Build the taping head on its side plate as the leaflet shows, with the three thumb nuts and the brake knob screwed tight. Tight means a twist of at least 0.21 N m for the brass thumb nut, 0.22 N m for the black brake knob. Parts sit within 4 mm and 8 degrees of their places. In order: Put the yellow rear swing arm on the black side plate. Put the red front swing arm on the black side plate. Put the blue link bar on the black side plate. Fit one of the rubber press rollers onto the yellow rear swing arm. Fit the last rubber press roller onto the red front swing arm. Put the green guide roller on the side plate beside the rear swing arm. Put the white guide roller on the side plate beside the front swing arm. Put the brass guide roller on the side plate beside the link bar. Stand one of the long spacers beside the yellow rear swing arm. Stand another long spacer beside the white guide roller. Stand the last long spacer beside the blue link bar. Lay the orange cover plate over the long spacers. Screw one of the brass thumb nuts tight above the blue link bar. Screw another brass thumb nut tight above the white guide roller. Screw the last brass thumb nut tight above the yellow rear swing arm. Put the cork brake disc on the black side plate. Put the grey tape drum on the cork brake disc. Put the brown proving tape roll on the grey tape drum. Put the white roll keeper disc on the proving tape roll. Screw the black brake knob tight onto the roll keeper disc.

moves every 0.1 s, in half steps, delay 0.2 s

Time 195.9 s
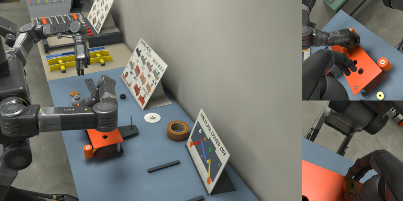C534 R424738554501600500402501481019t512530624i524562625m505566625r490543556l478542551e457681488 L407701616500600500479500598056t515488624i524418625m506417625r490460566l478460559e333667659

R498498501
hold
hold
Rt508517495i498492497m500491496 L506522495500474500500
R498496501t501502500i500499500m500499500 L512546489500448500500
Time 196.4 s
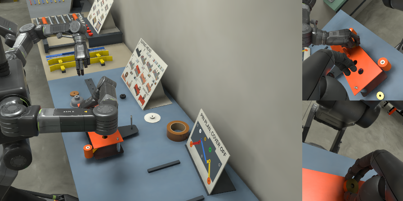C534 R424738554501600499400501496019t512530624i524561625m505566625r490543556l478542551e457682484 L407700616500600500479500598056t515488624i524418625m506417625r490460566l478460559e333667659

Rt500499500i500501500m500501500 L518564486500430500500
R498490501t500499500i499502500m500501500 L519566485500424500500
R499470498t501499500i499502500m500502500 L519570485502420499500
R503448494500504500500t501498500i499501500m500503500 L518572486502420499500
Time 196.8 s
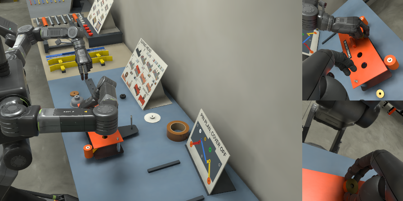C534 R424738554501600499400501496022t511528624i525563626m505567626r490543556l478542551e457681484 L409708615500600500452500588056t515488624i524418625m506417625r490460566l478460559e328670659

R519434476500522500500t502492500i500508500m500507500r500498502l500499501 L517572485501420497500
R534432457502542499500t502488500i500514500m501512500r500499504l500500503e505462419 L515572485501420497500
R548448441503556501500t502487500i500515500m501513500r500499503l500499504e499468390 L511572487501420497500e518508504
R553466434501556502500m501508500r500499507e492482385 L508574489501420497500e533510503
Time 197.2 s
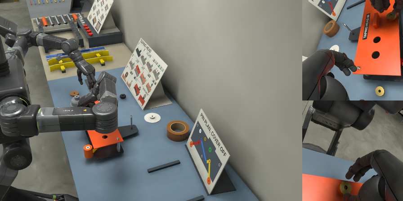C534 R424731554501600499400501499027t512526624i524565626m505570626r490543556l478542551e458678481 L412721613499600500417499556056t515488624i524418625m506417625r490460566l478460559e323673659

R552480439501550502500m501502500r500499505l501497504e486490399 L505572493501424497500e548518502
R545486447500540500500t501498500r500499505l501498503 L504574495501430497500e557532502
R534490462500522500500r500500502l501499503 L504568498501456497500
R525494471 L501564497
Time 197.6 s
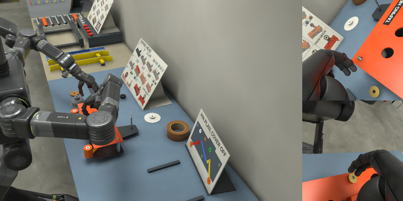C534 R434722543500600500406500534055t514512624i524581626m506583626r490541563l478540555e457673459 L415736611499600500400499505056t515488624i524418625m506417625r490460566l478460559e329676659

R512496485 L499552498500496500500
R503498494499500498500 L497538499
R499498498l500500501 L497520499
hold
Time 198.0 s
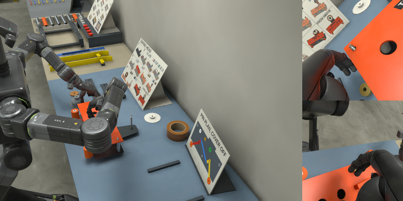C534 R440721536500600500412500547056t515511624i524582626m507582626r490540566l479539559e455673451 L415751611500600500402500479056t515488624i524418625m506417625r490460566l478460559e336682659

hold
hold
L500514500t500495500i500505500m500505500
L501528502
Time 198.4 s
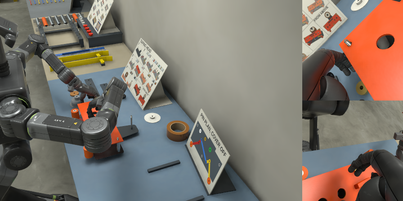C534 R440720536501600500412501547056t515511624i524582626m507582626r490540566l478539560e455672451 L415754611500600500402500479056t515488624i524418625m506417625r490460566l478460559e336683659

L500536500t500495500i500505500
L500530500t500496500i500505500m500504500
L500522500t500496500i500505500m500504500
L499514498i500505500m500504500
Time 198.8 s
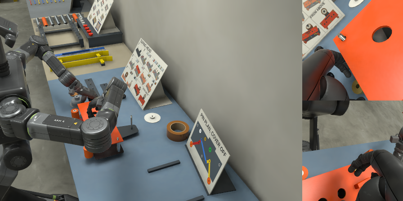C534 R440720536501600500412501547056t515511624i524582626m507582626r490540566l478539560e455672451 L415759611500600500402500479046t515483624i524423625m506422625r490460566l478460559e337685659

L499506498t500496500i500504500m500504500
Li500504500m500504500
Lt500496500i500504500m500504500
Lt499496500i500504500m500504500
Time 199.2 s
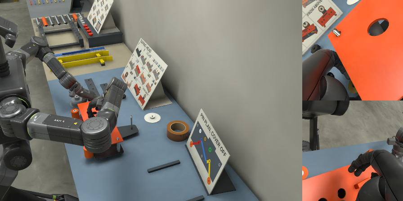C534 R440720536501600500412501547056t515511624i524582626m507582626r490540566l478539560e455672451 L415762612500600500402500479036t516479624i524429625m506428625r490460566l478460559e338686659

Lt499496500i500504500m500504500
L499498498t500496500i500504500m500504500
Lt500496500i500504500m500504500
Lt500501500i499500500m500504500
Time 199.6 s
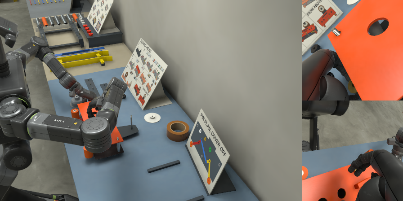C534 R440720536501600500412501547056t515511624i524582626m507582626r490540566l478539560e455672451 L415762612500600500402500479026t515475624i524434625m506433625r490460566l478460559e338686659

Lt500497500i499501500m500501500
Lt501490498i499504499m500502499r500500499l501500499
Lt501486496i499506498m500504498r500500497l501500497
Lt501488497
Lt501488497i499508498m500506498r500500497l501500497
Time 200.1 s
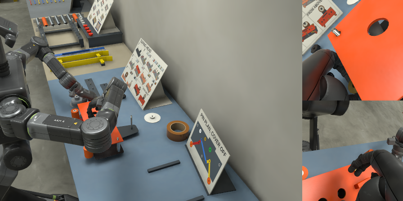C534 R440720536501600500412501547056t515511624i524582626m507582626r490540566l478539560e455672451 L415762611500600500402500479024t515474625i524435625m506435625r490460566l479460559e338686659

L499490498r500500497l500500498
L499472498l500500498
L499450498r500500497l500500498e493474504
L499432498
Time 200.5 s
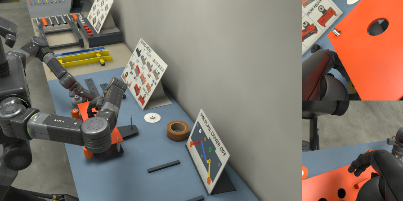C534 R440721536501600500412501547056t515511624i524582626m507582626r490540566l478539560e455672451 L415762611500600500402500479022t515473624i524435625m506435625r490460562l479460556e338686659

L500414500502504499500i499507498r500499497l500499498
L501396497501510502500
L508390494500520500500
L520398487500528500500t501487497r500499498l500499498
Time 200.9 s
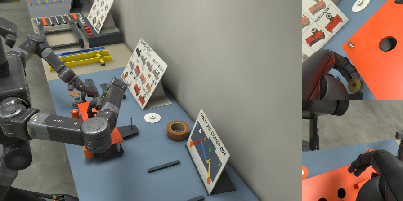C534 R441721536501600500412501547056t515511624i524582626m507582626r490540566l478539560e455673451 L415752612500600500402500479022t515473624i524436625m506435625r490460559l479460554e335681659

L535422477500530500500t501486497i499508498m499506498
L550452470500528500500r500499499e549472499
L553482468500520500500r499498499
L549500472
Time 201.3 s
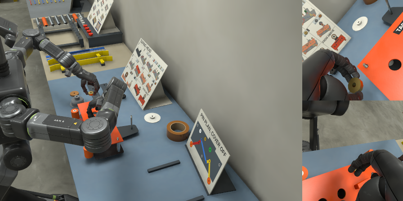C534 R440720536501600500412501547056t515511624i524582626m507582626r490540566l478539560e455672451 L419730609500600500400500496022t515473624i524436625m506435625r490458556l478459551e334674659

L535510480
L517512489500500500500
L505510493
hold
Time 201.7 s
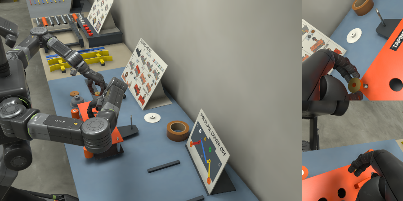C534 R441721536501600500412501547056t515511624i524582626m507582626r490540566l478539560e455673451 L429729604500600500400500505022t515472624i524436626m506435625r490457556l478458551e346672658

L499500498
hold
hold
hold
L497502499
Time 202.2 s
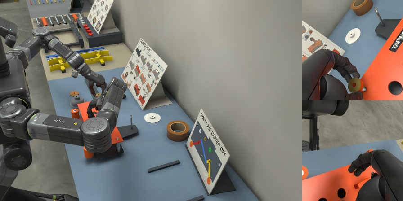C534 R441721536501600500412501547056t515511624i524582626m507582626r490540566l478539560e455673451 L430731604500600500400500505022t515472624i524436626m506435625r490457556l478458551e347673658

L498508501498500501500
L500510500496500500500
L500510500
L499510498
L498510496
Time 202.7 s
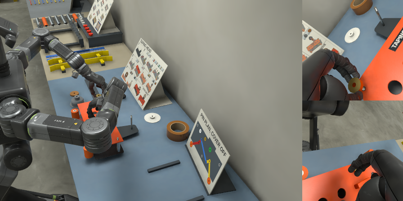C534 R441721536501600500412501547056t515511624i524582626m507582626r490540566l478539560e455673451 L430733604500600499400500505022t515472624i524436626m506435625r490457556l478458551e347673658

L498508496
L497506499
L497504499
L497506499t502488497m501505499
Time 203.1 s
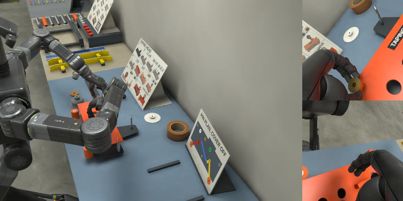C534 R441721536501600500412501547056t515511624i524582626m507582626r490540566l478539560e455673451 L430735604500600498400500505022t515472624i524436626m506435625r490457556l478458551e347675658

L499508498
L499510498
L499510498
L499498498t502485496m499505498
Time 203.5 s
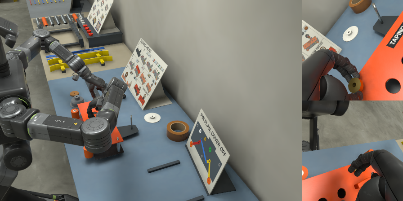C534 R441721536501600500412501547056t515511624i524582626m507582626r490540566l478539560e455673451 L430737604500600498400500505022t515473625i524436626m507435625r490457556l478458551e347675658

Lt502484496
hold
L499498498
hold
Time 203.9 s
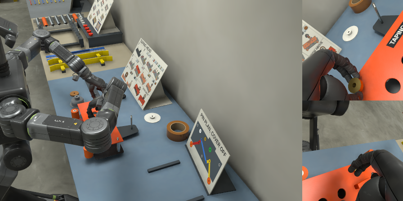C534 R440720536501600500412501547056t515511624i524582626m507582626r490540566l478539560e455673451 L430737604500600498400500505022t515473624i524436625m506436625r490457556l478458551e347676658

hold
L499498498500530500500e493488499
L497498499500560500500
L499498498500572500500
L499498498499548498500t502483495i498510497m500506497
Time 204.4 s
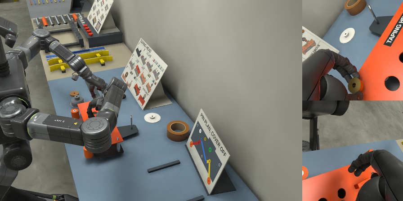C534 R440720536501600500412501547056t515511624i524582626m507582626r490540566l478539560e455672451 L430737604499600498401500511022t515473624i524436625m506436625r490457556l478458551e347675658

Lt502482495m500507497
Lt501485495i498509497m500505498
Lt500488497i499507498m501503499
hold
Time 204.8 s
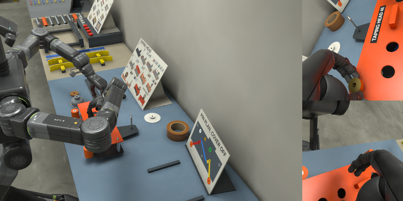C534 R441721536501600500412501547056t515511624i524582626m507582626r490540566l478539560e455672451 L430737604499600498410500543021t516473624i523436626m506436625r490457556l478458551e345673659

L501498497t500493498i500504499m500502499
L503498496t500499500i499500500m499500500
L510498493502500499500t500501500i500499500m499499500
L519500488504500498500i500498500m500498500
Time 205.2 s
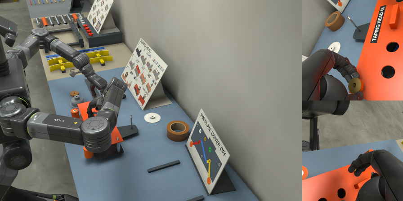C534 R441721536501600500412501547056t515511624i524582626m507582626r490540566l478539560e455672451 L430737604499600498410500543023t515474624i524436625m506436625r490457556l478458551e345673659

L522500486t500500499i500497500m500497500
L519500488t501497499i500496500m500497500
L519500497502500499500t501498499i500491500m500492500r500502504l500501503
L524500508t501500499i500488500m500488500e517492498
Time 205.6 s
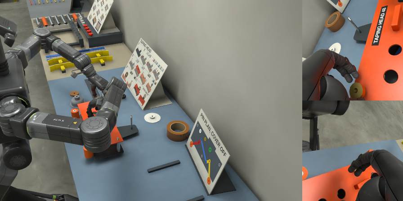C534 R440720536501600500412501547056t515511624i524582626m507582626r490540566l478539560e455672451 L432737603500600500410500543035t515484625i523434625m506434625r490457556l478458551e348673658

L531500511t500497499r500502507l501502506
L536498504r500500504l501501504
L532494488t499491500r500500504l500500503
L523496475t501489500l500500502
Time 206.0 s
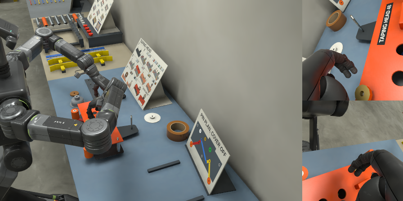C534 R440721536501600500412501547056t515511624i524582626m507582626r490540566l478539560e455674451 L437738604499600500410499543056t515493624i523422625m506422625r490459562l478460556e351673657

L511496465t504489500r500500502
L495496460t507491500r500500502
L481498463t508495500l501500501
L469500475t508501501r500501501
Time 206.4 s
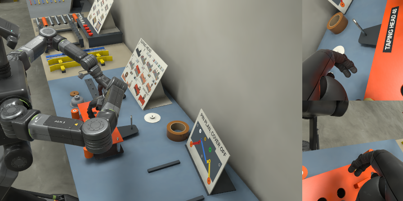C534 R441721536501600500412501547056t515511624i524582626m507582626r490540566l478539560e455673451 L441737601500600500410500543049t509485624i523421625m506421625r490459564l478461558e357672656

L464500492t506505501m501500500l501500501
L466500509t503506501
L477500521t501507501
L490500532t499506501
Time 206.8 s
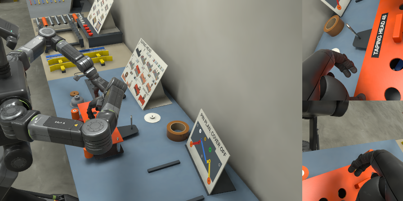C534 R440720535501600500412501547056t515511624i524582626m507582626r490540566l478539560e455673451 L436737596500600500410500543043t519479624i523421625m506421625r490460566l479461559e356672656

L503500532t496506500
L517500532t493505500
L528498524t492502500
L534498509t491497500e523492492
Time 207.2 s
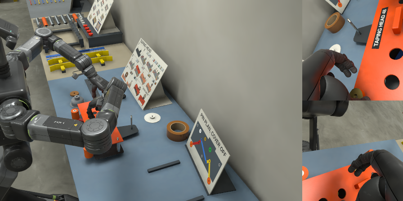C534 R440720535501600500412501547056t515511624i524582626m507582626r490540566l478539560e455674451 L434737601500600500410500543053t524489625i523421625m507421625r490460566l479461559e351673658

L534498491t491492500
L527498475t494489500
L513500464t498488500
L497496459t503489500
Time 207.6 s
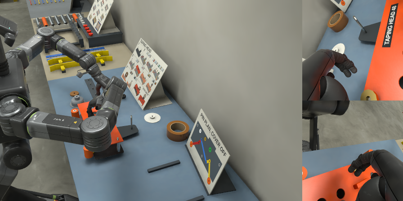C534 R440720536501600500412501547056t515511624i524582626m507582626r490540566l478539560e455672451 L440737604500600500410500543058t511494624i523421625m507421625r490460566l479461559e354672657

L482496465t507492500
L468498474t509496500
L463500490t510503501
L464502505t509508501
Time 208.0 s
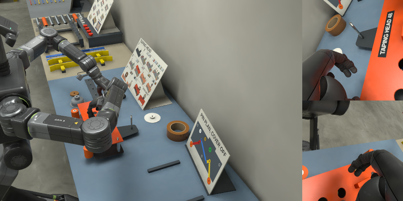C534 R441721536501600500412501547056t515511624i524582626m507582626r490540566l478539560e455672451 L440737598500600501410500543043t507479623i523421625m507421625r490460566l479461559e358672656

L473502521t506512502
L485502532t502513501
L496500531t497513501
L501500520t494510500
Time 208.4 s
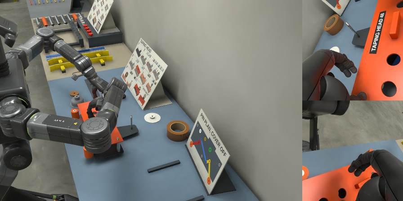C534 R440720535501600500412501547056t515511624i524582626m507582626r490540566l478539560e455672451 L434737598500600500410500543043t522479624i523421625m507421625r490460566l479461559e353673657

hold
Lt492501500
Lt495498500
L500498500t496497500
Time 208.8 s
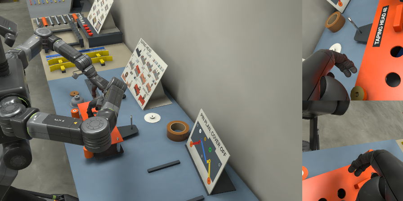C534 R440721536501600500412501547056t515511624i524582626m507582626r490540566l478539560e455672451 L434738602500600500410500543056t518492624i523421625m507421625r490460566l479461559e350673658

L508498507t497495500
L519498515t498494500
L530496509t499493500
L532498497t499492500e529490494
